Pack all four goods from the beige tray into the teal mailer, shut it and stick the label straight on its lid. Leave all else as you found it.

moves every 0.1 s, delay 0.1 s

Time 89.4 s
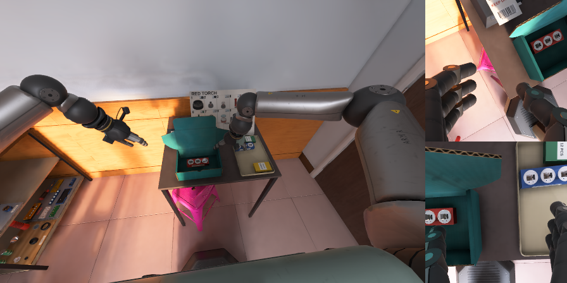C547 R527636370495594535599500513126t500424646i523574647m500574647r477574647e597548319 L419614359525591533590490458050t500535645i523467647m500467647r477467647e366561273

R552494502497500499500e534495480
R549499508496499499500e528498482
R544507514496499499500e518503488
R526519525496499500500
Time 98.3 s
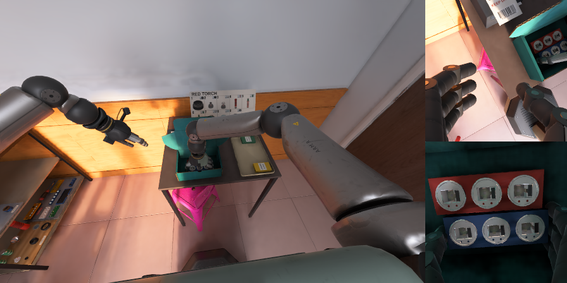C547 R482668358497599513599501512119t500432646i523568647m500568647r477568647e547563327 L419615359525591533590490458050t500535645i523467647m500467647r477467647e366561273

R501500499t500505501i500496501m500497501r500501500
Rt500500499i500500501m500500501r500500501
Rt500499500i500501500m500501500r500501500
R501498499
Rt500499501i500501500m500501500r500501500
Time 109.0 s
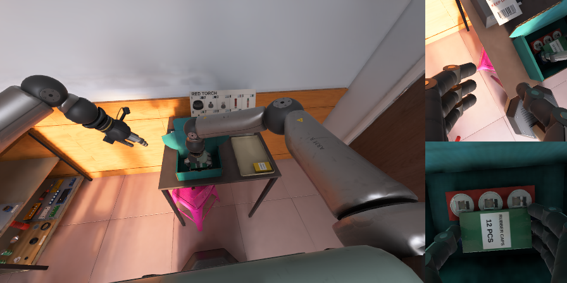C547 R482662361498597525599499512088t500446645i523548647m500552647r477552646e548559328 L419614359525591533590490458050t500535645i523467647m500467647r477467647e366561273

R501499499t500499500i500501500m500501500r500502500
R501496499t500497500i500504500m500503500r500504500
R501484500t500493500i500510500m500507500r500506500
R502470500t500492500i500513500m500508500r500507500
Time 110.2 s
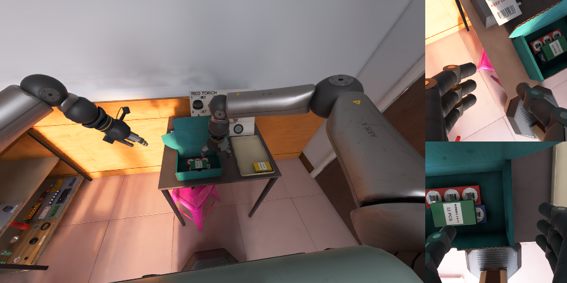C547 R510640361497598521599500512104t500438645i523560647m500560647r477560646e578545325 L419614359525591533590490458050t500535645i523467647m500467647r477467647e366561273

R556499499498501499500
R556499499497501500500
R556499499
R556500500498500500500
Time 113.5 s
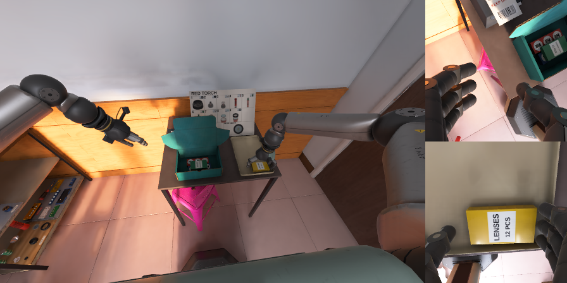C547 R565665361499599511600500508104t500438645i523560647m500560647r477560646e613556308 L419614359525591533590490458050t500535645i523467647m500467647r477467647e366561273

R501505498510502501500
R500504498506501501500
hold
hold
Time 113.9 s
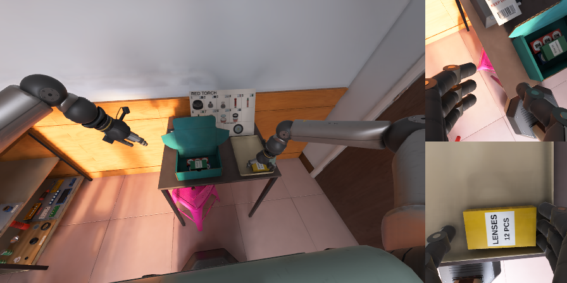C547 R565667361498598521600501505104t500438645i523560647m500560647r477560646e616558305 L419614359525591533590490458050t500535645i523467647m500467647r477467647e365561273

hold
Rt500502500i500499500r500498500
Rt500506500i500496500m500496500r500494500
Rt500509500i500492500m500492500r500491500
Rt500509500i500490500m500490500r500494501
Ri500496500m500496500r500494501
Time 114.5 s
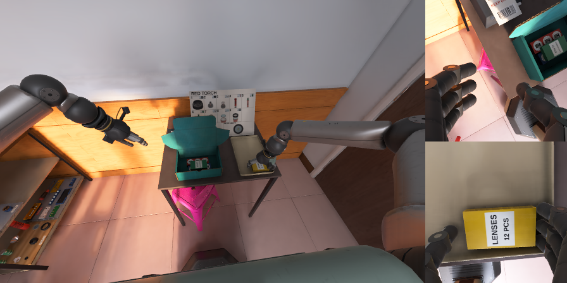C547 R565667361498598521600501505094t500444645i523555647m500555647r477555646e616558305 L419614359525591533590490458050t500535645i523467647m500467647r477467647e365561273

Rt500499500i500496500m500496500r500495501
Rt500496500i500499500m500499500r500498500
Rt500501501i500497500m500497500r500497500
Rt500510501i500493500m500493500r500493500
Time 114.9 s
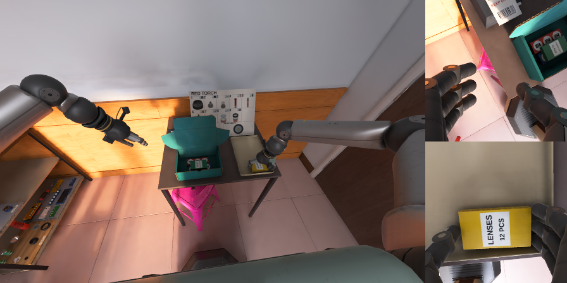C547 R565667361499598521600500506090t500444645i523551647m500551647r477553647e616558305 L419614359525591533590490458050t500535645i523467647m500467647r477467647e365561273

Rt500512500i500492500m500493500r500492500
R499497499t500511500m500493500r500492500
R496484499t500511500i500492500m500492500r500493500
R492469499501499500500m500491500
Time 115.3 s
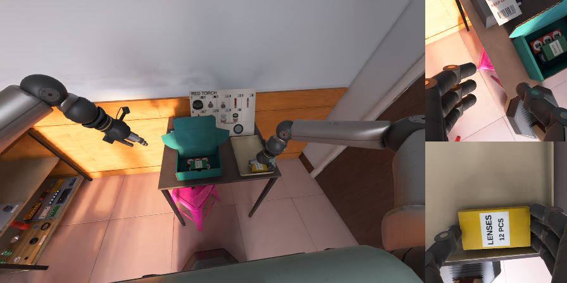C547 R565666361498598520600500506085t500447645i523548647m500550647r477549646e616557305 L419614359525591533590490458050t500535645i523467647m500467647r477467647e365561273

R485459499t500511500m500491500r500493500e496480503 Le501500501
R476457498501498500500t500509500i500499500m500493500r500494500e490477508
R466462498t500506500i500502500m500495500r500495500e482481514
R458470498t500504500i500504500r500496500
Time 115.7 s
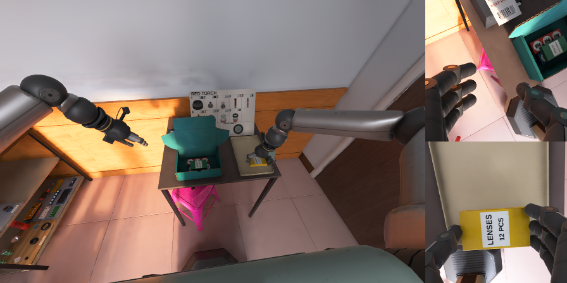C547 R557649361498597522600501508085t500447645i523544647m500549647r477549646e613548308 L419614359525591533590490458050t500535645i523467647m500467647r477467647e365561273

R452481499500499500500t500503500m500496500r500497500
R449491499501498500500t500502500r500498500
R448498499t500502500m500497500
R448500498t500502500i500499500r500499500
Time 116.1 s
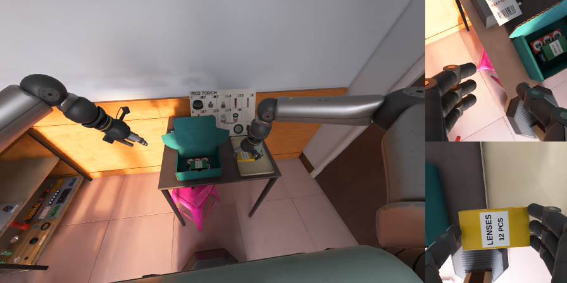C547 R536643361497597523600500510086t500446645i523547647m500549647r477549646e599546318 L419614359525591533590490458050t500535645i523467647m500467647r477467647e366561273

R448501498501499500500t500502500i500499500
R447501498
R448501499t500501500m500498500
R448501499501499500500
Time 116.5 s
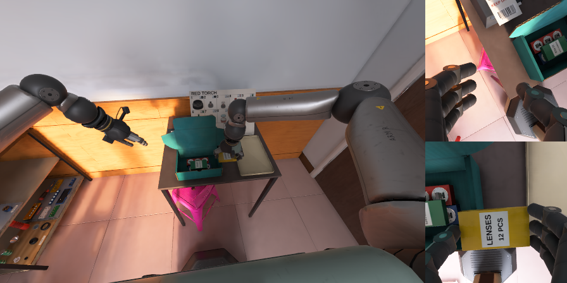C547 R513643361498597523599500510087t500445645i523547647m500549647r477550646e578548325 L419614359525591533590490458050t500535645i523467647m500467647r477467647e366561273

R449501499
R449500499501499501500e449500505
R452500499e452502502
R459500499
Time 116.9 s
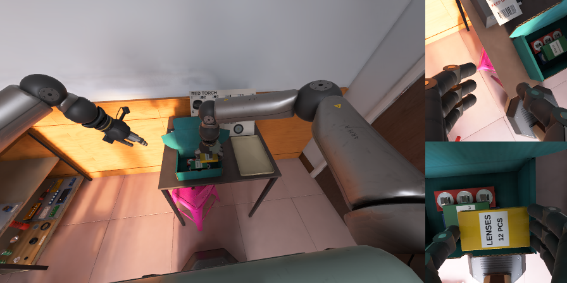C547 R490644361497597524599500512087t500445645i523547647m500549647r477549646e557548328 L419614359525591533590490458050t500535645i523467647m500467647r477467647e366560273

R476501498
R493499499501499500500
hold
hold
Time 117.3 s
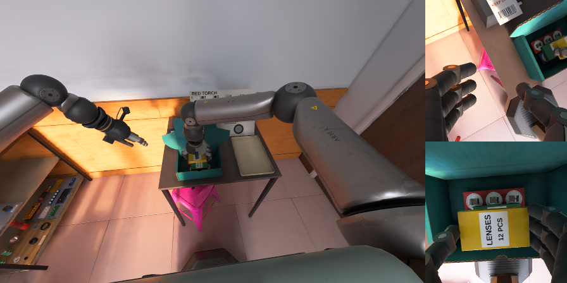C547 R481645361497597525599500512087t500445645i523546647m500549647r477549646e551549328 L419614359525591533590490458050t500535645i523467647m500467647r477467647e366561273

hold
hold
R502509499
R504519499
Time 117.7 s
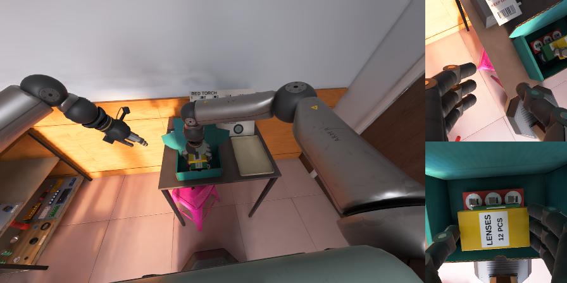C547 R481645361497597525599500513087t500445645i523546647m500549647r477549646e551550328 L419614359525591533590490458050t500535645i523467647m500467647r477467647e366561273

R504524499
R502522499
R501518499
R501513499
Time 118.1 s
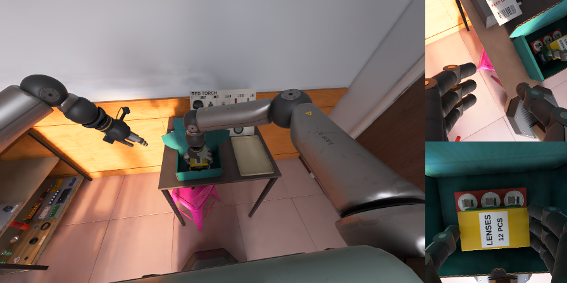C547 R482655361497597525599500513087t500445645i523546647m500549647r477549646e550556328 L419614359525591533590490458050t500535645i523467647m500467647r477467647e366561273

R501506499
hold
hold
hold
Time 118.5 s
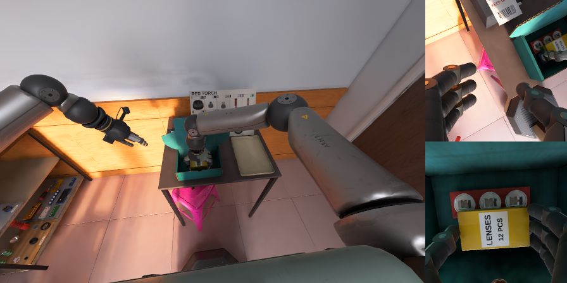C547 R482657361497597525599500513087t500445645i523546647m500549647r477549646e550557328 L419614359525591533590490458050t500535645i523467647m500467647r477467647e366561273

hold
hold
R502499498
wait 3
R501500500t500501500m500499500r500499500
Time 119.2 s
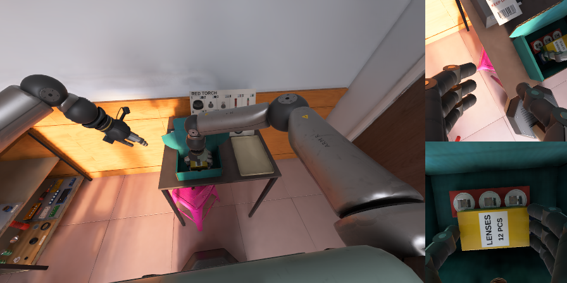C547 R482657361497597525599500513087t500445645i523546647m500549647r477549646e550557328 L419614359525591533590490458050t500535645i523467647m500467647r477467647e366561273

R501501499t500501500m500500501r500500501
R501500499t500499500i500501500m500501500r500501500
R501499499t500499500m500501500
Rt500498500i500502500m500501500r500502500
R501496499t500498500i500502500m500502500r500502500
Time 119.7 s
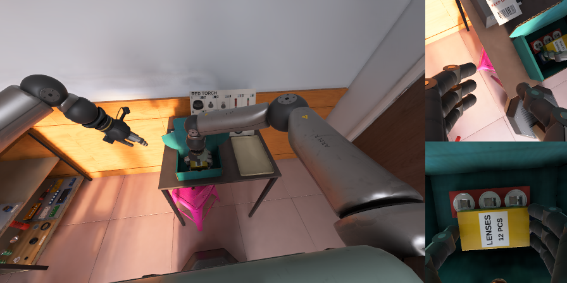C547 R482657361497597525599500513089t500444645i523547646m500550647r477550647e550557328 L419614359525591533590490458050t500535645i523467647m500467647r477467647e366561273

R501483499t500495500i500506500m500505500r500506500
R501470499t500494500i500511500m500508500r500508500
R502463499t500496500
R501465499t500499500
